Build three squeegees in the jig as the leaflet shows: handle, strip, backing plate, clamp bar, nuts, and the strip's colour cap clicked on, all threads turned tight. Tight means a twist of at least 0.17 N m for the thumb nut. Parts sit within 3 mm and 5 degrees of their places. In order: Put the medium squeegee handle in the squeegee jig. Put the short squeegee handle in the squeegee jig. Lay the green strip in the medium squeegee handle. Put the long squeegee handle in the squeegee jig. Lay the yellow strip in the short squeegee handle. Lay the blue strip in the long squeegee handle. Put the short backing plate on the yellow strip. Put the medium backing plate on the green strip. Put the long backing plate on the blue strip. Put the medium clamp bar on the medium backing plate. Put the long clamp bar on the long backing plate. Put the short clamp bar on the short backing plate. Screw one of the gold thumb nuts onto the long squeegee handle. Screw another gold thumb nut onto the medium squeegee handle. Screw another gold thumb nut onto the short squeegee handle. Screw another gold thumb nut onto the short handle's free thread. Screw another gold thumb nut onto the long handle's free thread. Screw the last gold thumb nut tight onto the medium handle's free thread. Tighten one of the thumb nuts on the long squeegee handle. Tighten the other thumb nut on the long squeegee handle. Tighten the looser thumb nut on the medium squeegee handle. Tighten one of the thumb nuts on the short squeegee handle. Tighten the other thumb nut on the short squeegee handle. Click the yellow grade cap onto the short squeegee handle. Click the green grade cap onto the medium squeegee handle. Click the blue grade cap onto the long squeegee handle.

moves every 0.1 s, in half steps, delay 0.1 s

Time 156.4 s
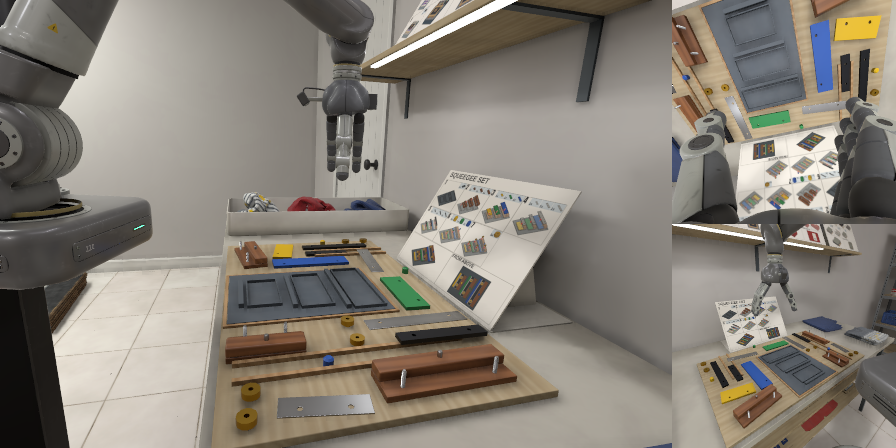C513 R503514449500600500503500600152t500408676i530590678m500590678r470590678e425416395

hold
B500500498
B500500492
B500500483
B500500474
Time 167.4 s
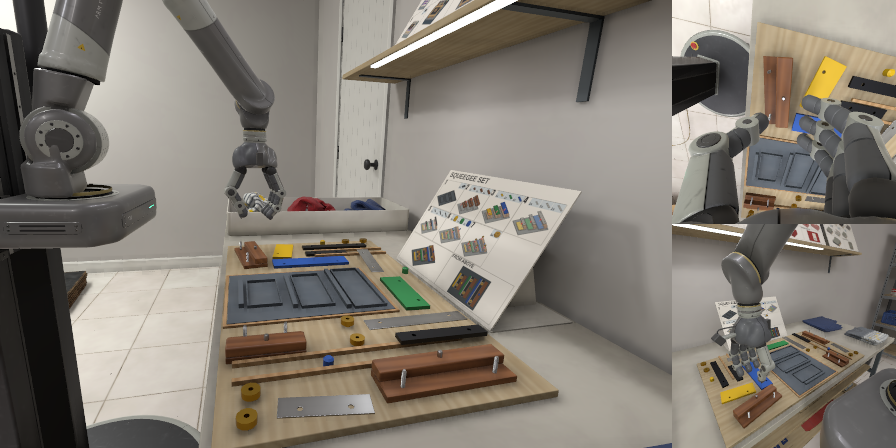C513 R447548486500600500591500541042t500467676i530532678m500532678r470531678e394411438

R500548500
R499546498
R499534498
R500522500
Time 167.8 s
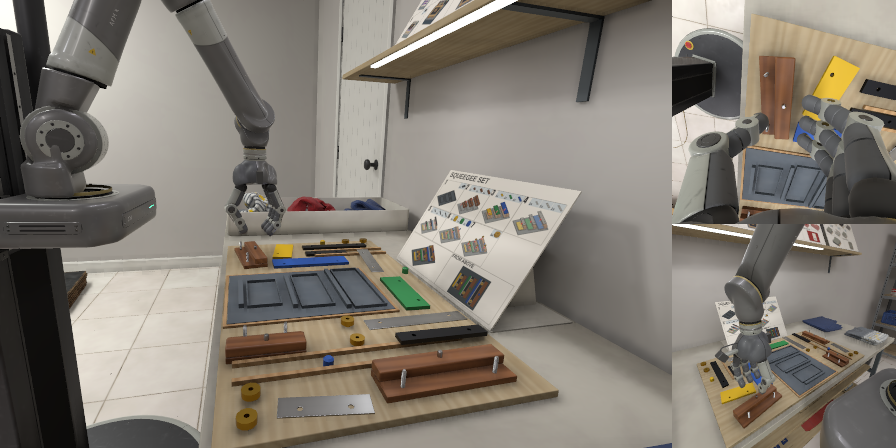C513 R447559486500600500591500541042t500467676i530532678m500532678r470531678e402413442

R500516500
R500514500
R500510500
hold
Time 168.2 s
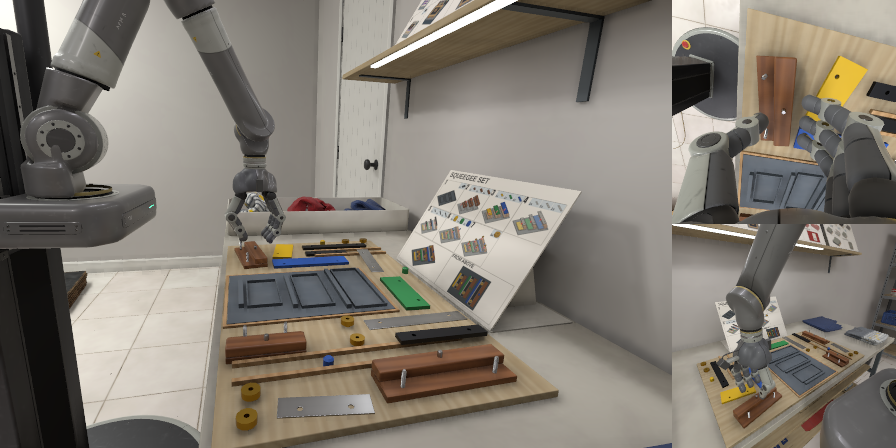C513 R447564486500600500591500541042t500467676i530532678m500532678r470531678e405415444

hold
hold
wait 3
R500512500
R500524500
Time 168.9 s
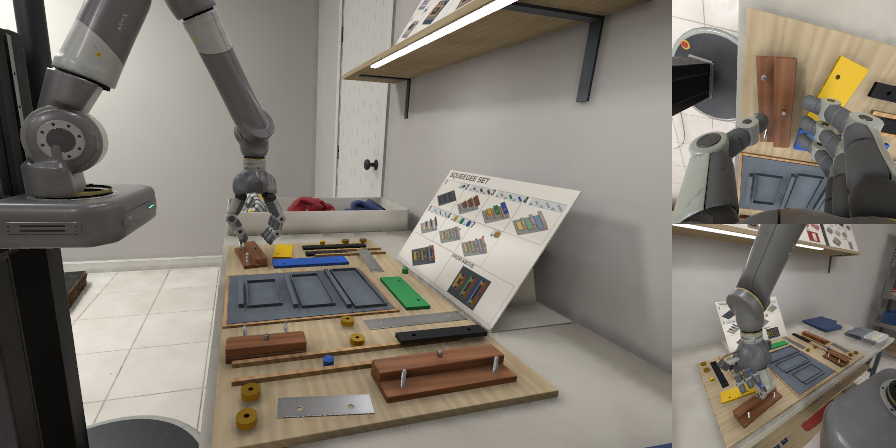C513 R447564486500600500591500541042t500467676i530532678m500532678r470531678e406415444

R500530503
R498530501
R498524501
R500520500
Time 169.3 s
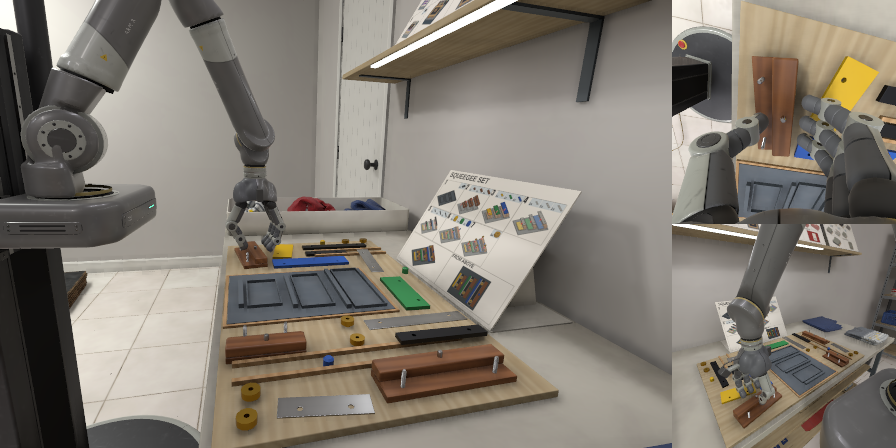C513 R446570486500600500591500541042t500467676i530532678m500532678r470531678e410418447

hold
hold
hold
hold
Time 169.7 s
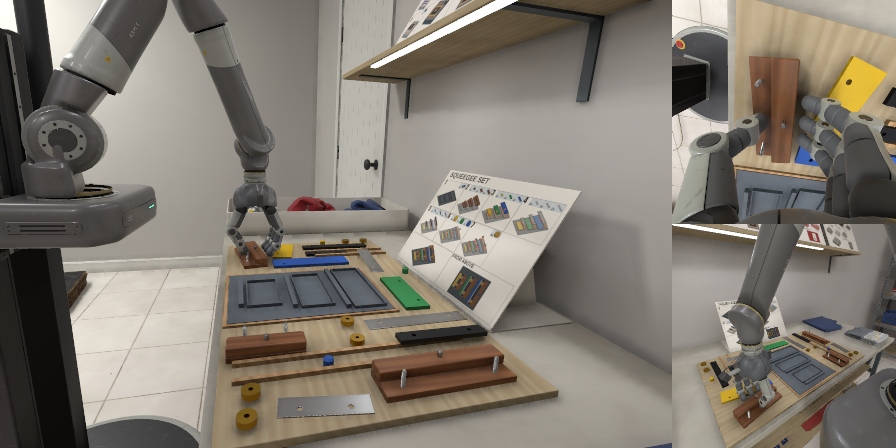C513 R446573486500600500591500541042t500467676i530532678m500532678r470531678e412419449

Rt500504500i500496500m500496500r500496500
Rt500505500i500495500m500495500r500495500
Ri500495500m500495500r500495500
Rt500505500i500495500m500495500r500495500
Rt500505500i500495500m500495500r500495500
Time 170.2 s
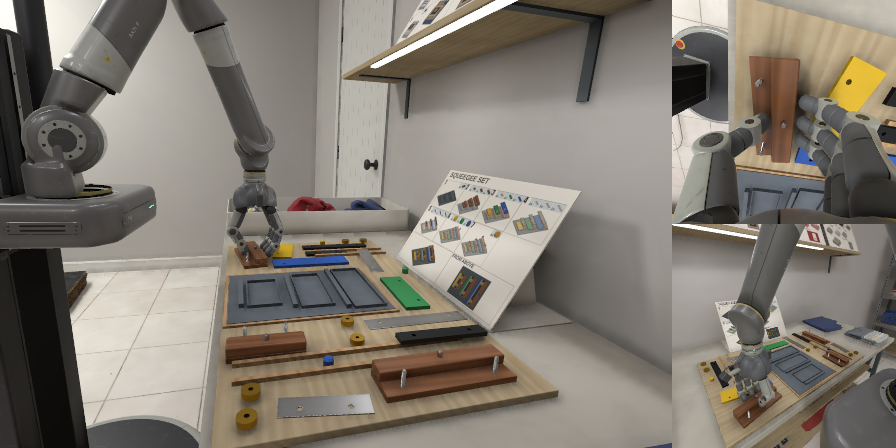C513 R446573486500600500591500541034t500470676i530527678m500527678r470527678e412419449

Rt500499500i500495500m500495500r500495500
Rt500501500i500499500m500499500r500499500
Rt500506498i500498499m500498499r500498499
Rt500513496i500496498m500496498r500496498
